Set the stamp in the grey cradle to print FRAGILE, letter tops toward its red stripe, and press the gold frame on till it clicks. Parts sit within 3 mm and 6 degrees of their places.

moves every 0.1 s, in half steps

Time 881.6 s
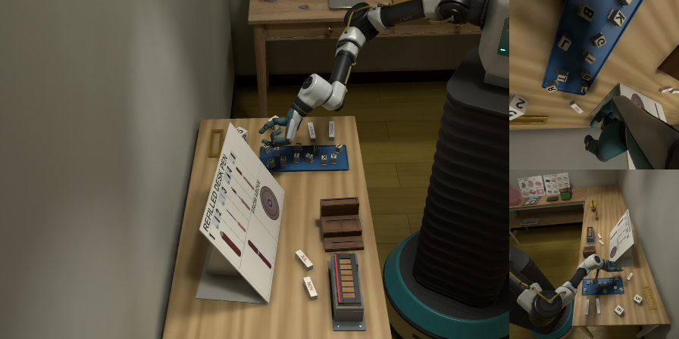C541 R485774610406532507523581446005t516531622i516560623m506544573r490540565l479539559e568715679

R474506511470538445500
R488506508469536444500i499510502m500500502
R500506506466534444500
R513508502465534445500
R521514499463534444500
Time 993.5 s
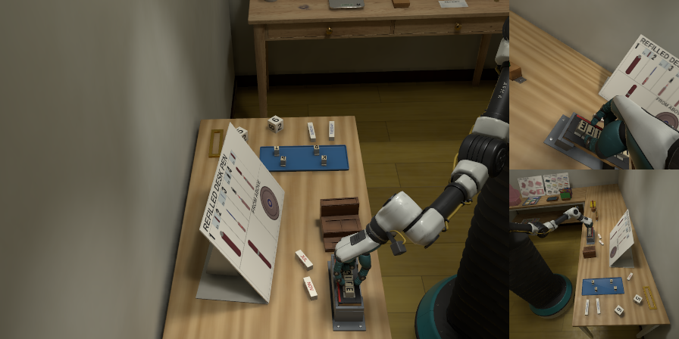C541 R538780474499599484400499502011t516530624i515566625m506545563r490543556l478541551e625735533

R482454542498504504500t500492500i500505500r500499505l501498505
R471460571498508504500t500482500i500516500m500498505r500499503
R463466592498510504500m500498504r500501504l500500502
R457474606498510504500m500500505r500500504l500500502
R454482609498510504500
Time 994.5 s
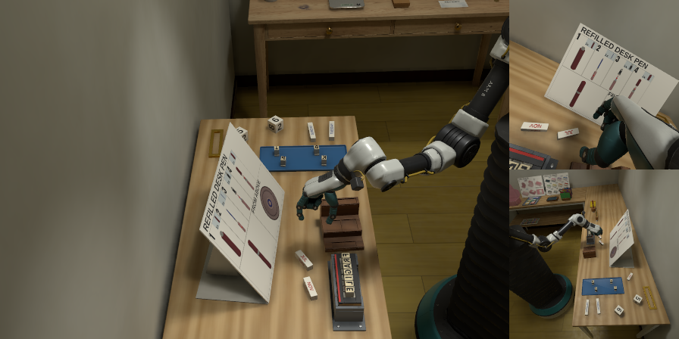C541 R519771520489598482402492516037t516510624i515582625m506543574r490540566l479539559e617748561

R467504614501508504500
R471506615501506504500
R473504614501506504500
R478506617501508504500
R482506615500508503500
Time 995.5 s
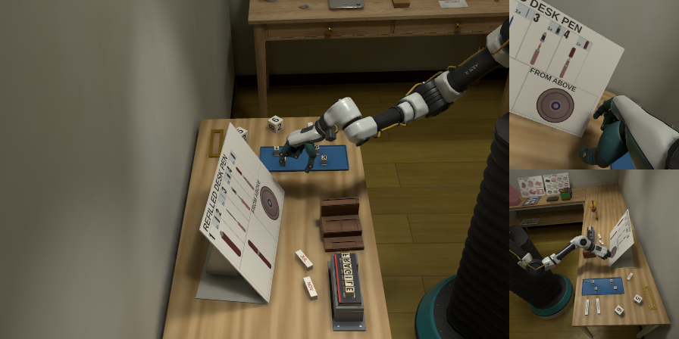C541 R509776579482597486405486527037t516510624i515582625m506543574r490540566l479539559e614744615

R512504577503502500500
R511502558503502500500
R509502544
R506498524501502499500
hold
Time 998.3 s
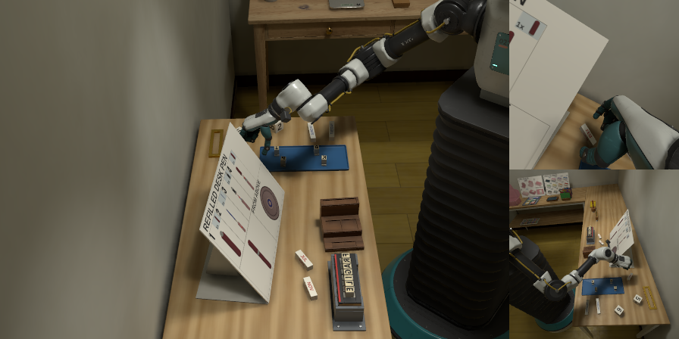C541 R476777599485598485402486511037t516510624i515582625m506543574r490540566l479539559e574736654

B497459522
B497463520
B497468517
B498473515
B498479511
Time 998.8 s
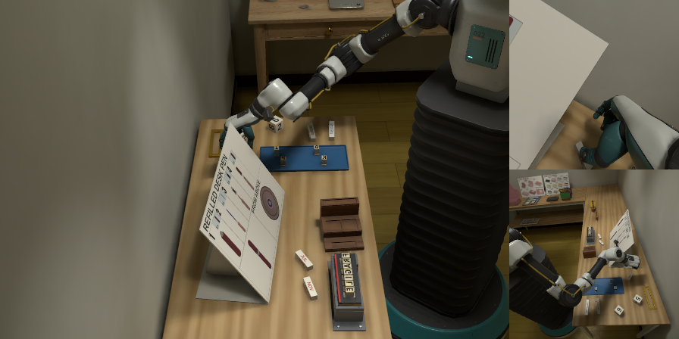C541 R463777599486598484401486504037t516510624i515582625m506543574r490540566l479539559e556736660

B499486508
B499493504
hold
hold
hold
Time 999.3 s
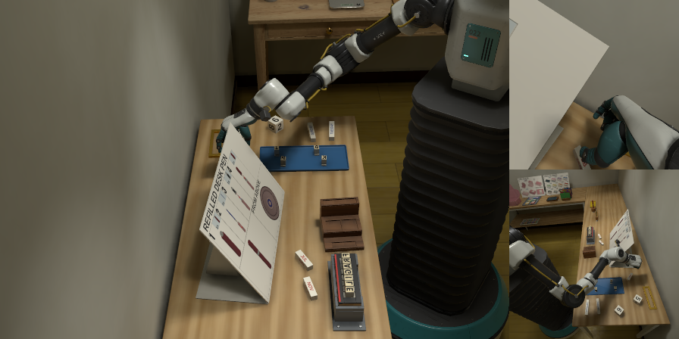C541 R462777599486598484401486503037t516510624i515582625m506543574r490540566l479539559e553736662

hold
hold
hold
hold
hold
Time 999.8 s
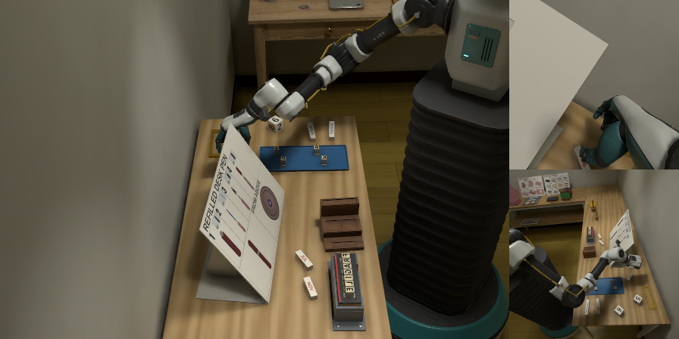C541 R462777599486598484401486503037t516510624i515582625m506543574r490540566l479539559e553736662

R500500514500498500500
R495504530501496499500
R489510552502494496500
R482514566502494496500
R474518583506496495500
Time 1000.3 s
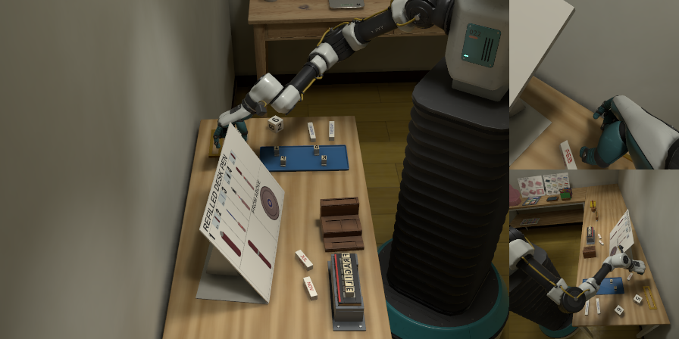C541 R459780610489598485401489499037t516510624i515582625m506543574r490540566l479539559e550728670

R466522590509498495500
R460524592513502493500
R459526594513504493500
R462524585513504493500
R468522577511502495500
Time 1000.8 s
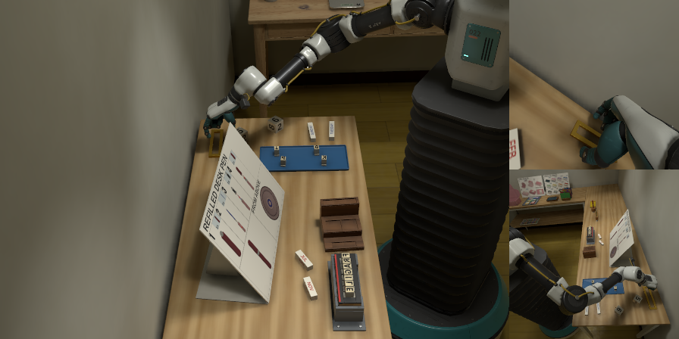C541 R448787634495600495400495500037t516510624i515582625m506543574r490540566l479539559e547721673

R476520562510502496500
R480516549509502497500
R488512534506500497500
R492508524
R498502513503500500500
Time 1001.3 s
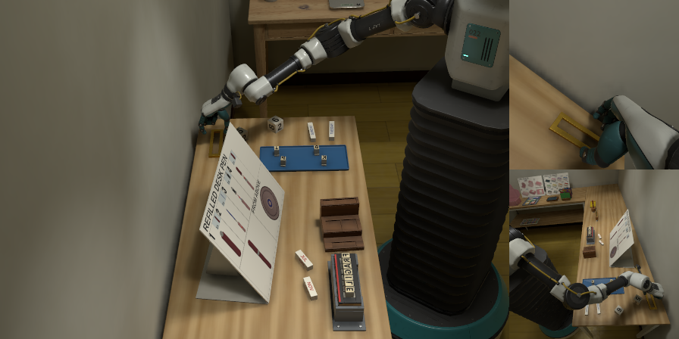C541 R444791644498600499400498500037t516510624i515582625m506543574r490540566l479539559e546723668

hold
hold
R503494497500500500500
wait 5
R503494500
hold
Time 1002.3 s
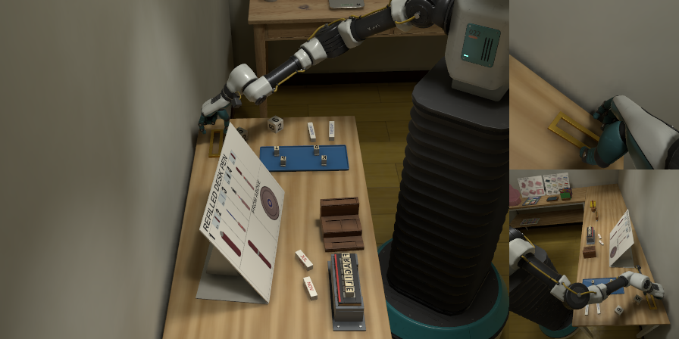C541 R444791644498600500400498500037t516510624i515582625m506543574r490540566l479539559e546723668

hold
hold
R504504499
R503516497
R503528497
R503534497t499505500i499496500
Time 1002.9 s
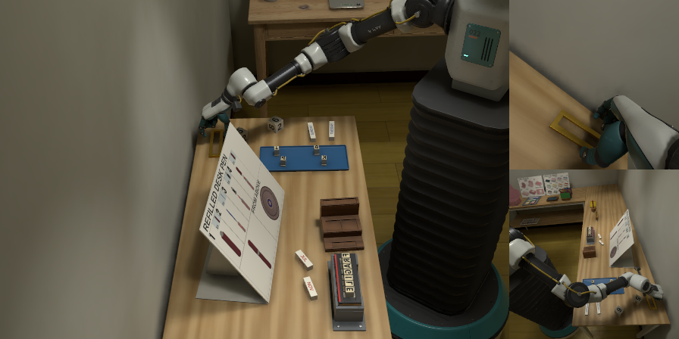C541 R444796644498600500400498500037t516511624i515582625m506543574r490540566l479539559e546726665

R503532500t500505500i500495500m500500499r500500499l500500499
R504528499t500504500i500497500m500501500r499500500l500500501
R504520499t500503500i500496500m500501500r500500499l500500499
R504514499t500499500i500500501m500500501r500500501l500500501
R503506500t500500501
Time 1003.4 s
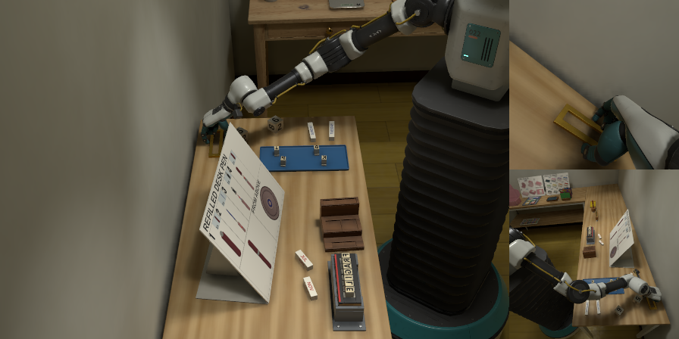C541 R444802644498600500400498500031t515515624i515578626m506544574r490540566l479539560e546731659

R501500499i500501500
hold
Rt500501500
Rt500501499
Rt500506499i500495500
hold
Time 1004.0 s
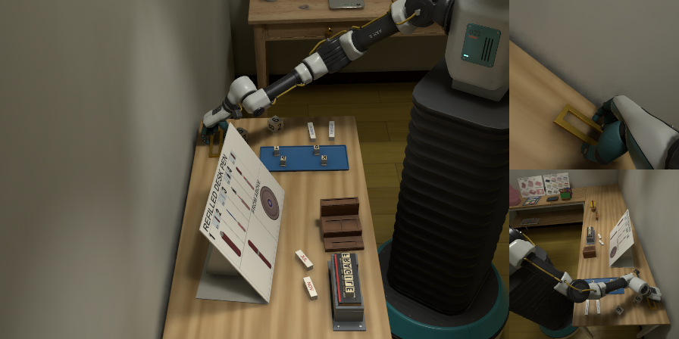C541 R444803644498600500400498500027t515517624i515575625m506544575r490540567l479539560e546731658

Ri500495500
Rt500499500i500495500
Rt500503500i500497500m500500499r500500499l500500499
Rt501507499i501494499m500500497r500500497l501500497
R504496499
Rt500509499i500493499m500500497r500500497l501500497
Ri500493499m500500497r500500497l501500497
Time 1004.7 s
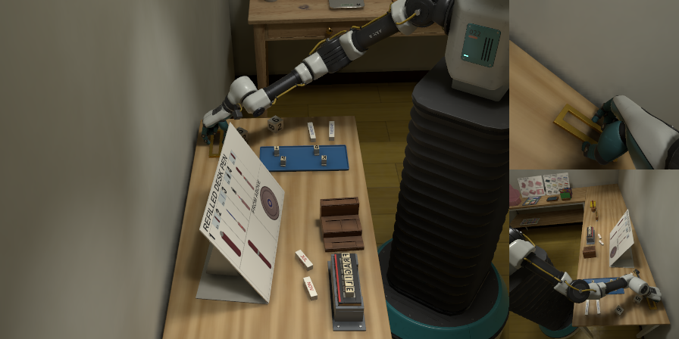C541 R444803644498600500400498500024t515519624i515573625m506544571r490540563l479539557e546731658

Rt500508499m500500497r500500497
Rm500500497r500500497l500500498
R504494499
R504482499m500500497r500501498l500501498
R503464497
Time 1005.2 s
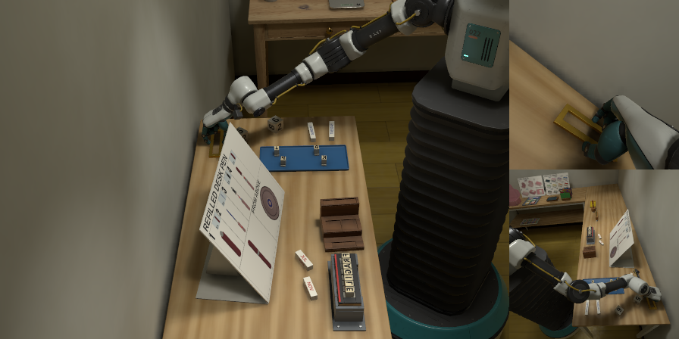C541 R444802644498600500400498500024t515519624i515573625m506544567r490540559l479539554e547731659

R504442493503502500500
R509428486503506500500m500501499r500501499l500501499
R515414472507510502500
R518406458510514505500
R516400447510516507500r499501499
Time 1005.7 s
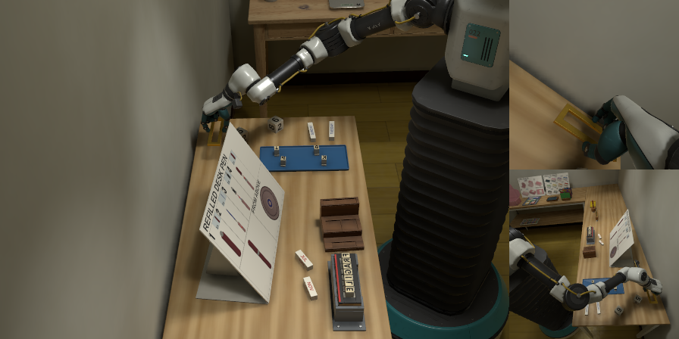C541 R446785639496600505400496506025t515519624i515573625m506545565r490541558l479541552e546722670

R510398444505518509500
R503396442504518510500
R499396443501516510500
R497396445501514510500
R497396448500514511500
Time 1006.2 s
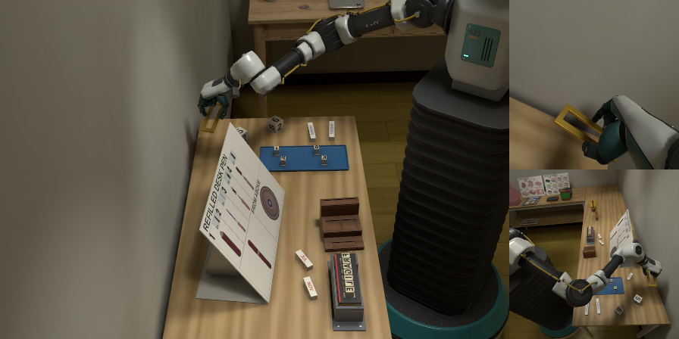C541 R446760626488599508403487520025t515519624i515573625m506545565r490542557l478541552e541719666

R496398449497514511500
R494398447495512510500
R497398445495512510500
R503402442495510510500
R515414440495508510500
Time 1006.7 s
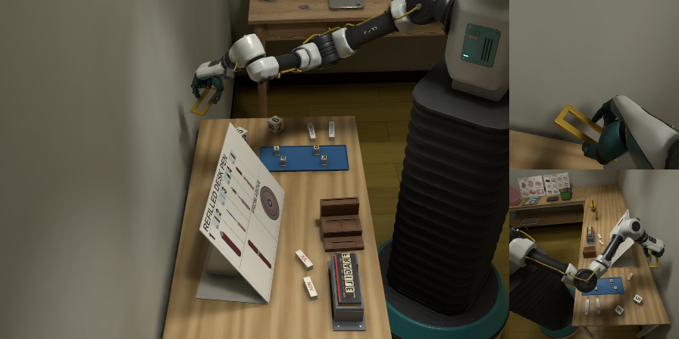C541 R445735612480598507407479531025t515519624i515573625m506545565r490542557l478541552e537724648

R526428437496506507500
R536452439
R538470445499502501500
R532486456499502501500
R526492467
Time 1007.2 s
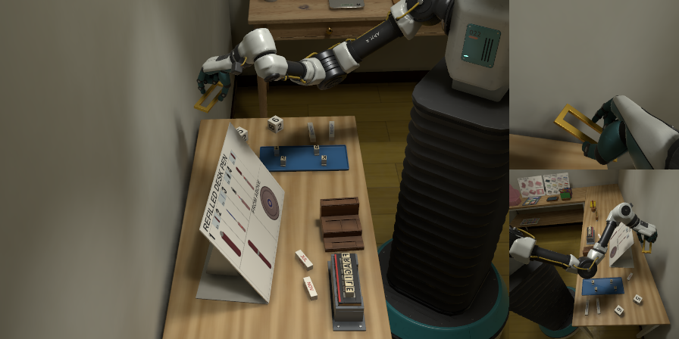C541 R452724598477597505409477535025t515519624i515573625m506545565r490542557l478541552e537728630

R516496482
R507496493
hold
hold
hold
B500500504
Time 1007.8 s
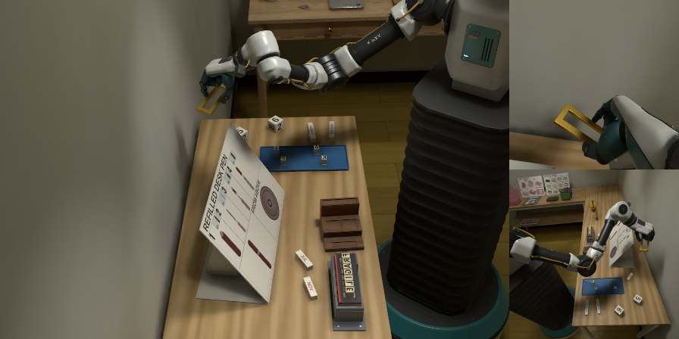C541 R453724595477597505409477535025t515519624i515573625m506545565r490542557l478541552e538729627

B501499515
B501499531
B502498546
B503498560
B503497569
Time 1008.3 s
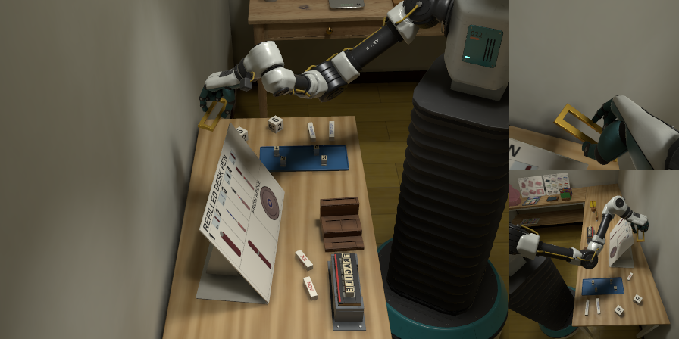C541 R455724572477597502406477524025t515519624i515573625m506545565r490542557l478541552e535729613

B503497573
B503497573
B504497569
B503497562
B502498549
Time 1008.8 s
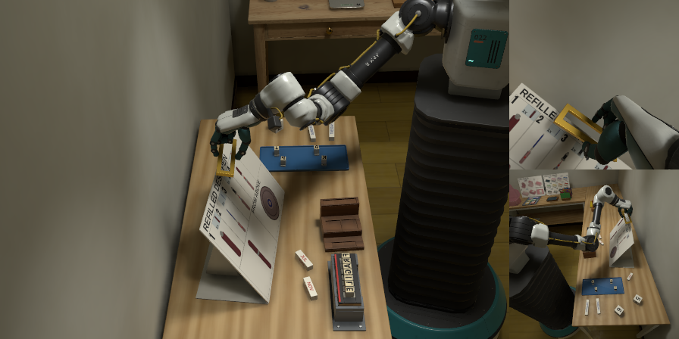C541 R467724526477597496403477500025t515519624i515573625m506545565r490542557l478541552e534729586

B501499534
B501500517
hold
hold
hold
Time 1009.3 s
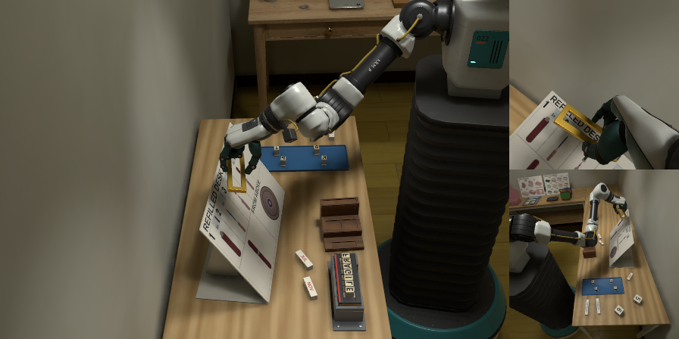C541 R472724515477597495403477494025t515519624i515573625m506545565r490542557l478541552e535729579

hold
hold
hold
hold
R514504495501502499500
R527514488500502497500
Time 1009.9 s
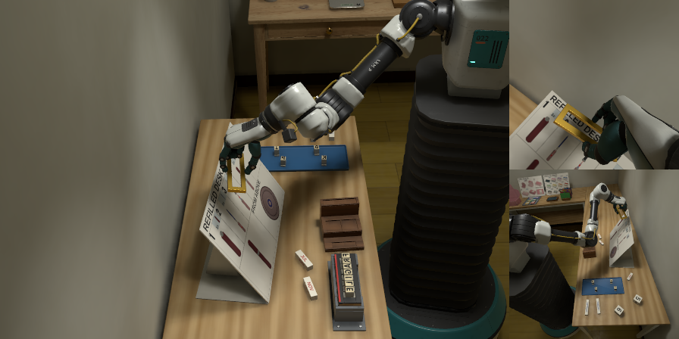C541 R472725515478597495403477494025t515519624i515573625m506545565r490542557l478541552e536730579

R545526477502502496500
R559536469500504494500
R573548461502504493500
R582556456502504493500
R588560453503504492500
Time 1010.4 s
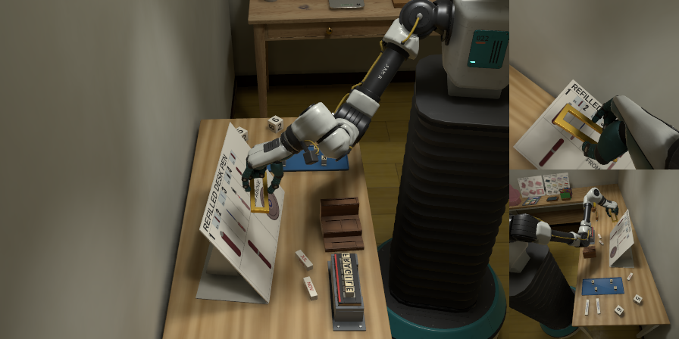C541 R487736507482598496402482497025t515519624i515573625m506545565r490542557l478541552e549737570

R589560455500502492500
R592562455500502492500
R592562457500502492500
R592560457502502493500
R592560457502502493500
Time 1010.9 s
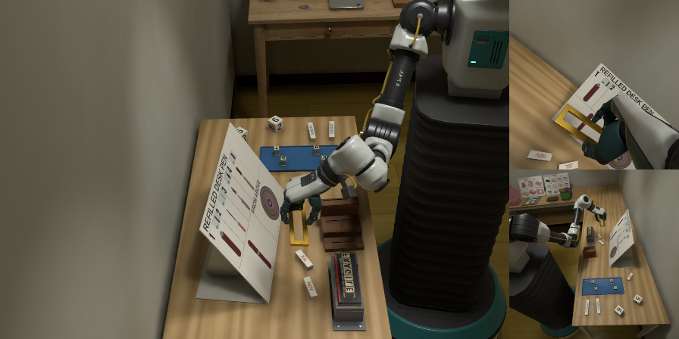C541 R510752495489599498401489499025t515519624i515573625m506545565r490542557l478541552e569743562

R590560459502504493500
R589562460500502492500
R582558464500502494500
R570554470500502494500
R557544476500502494500
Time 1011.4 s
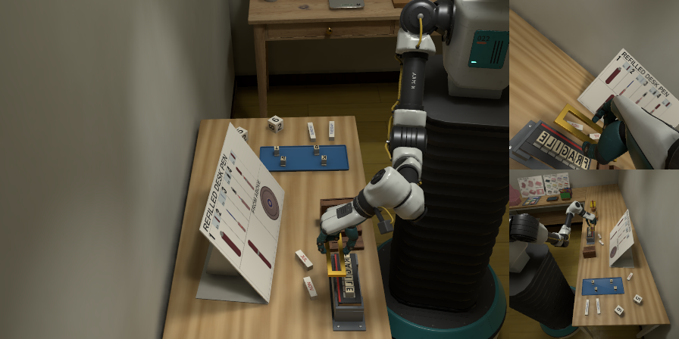C541 R531768485495600499400495501025t515519624i515573625m506545565r490542557l478541552e586744558

R543538481
R531528490500502497500
R521520494
R513508496
hold
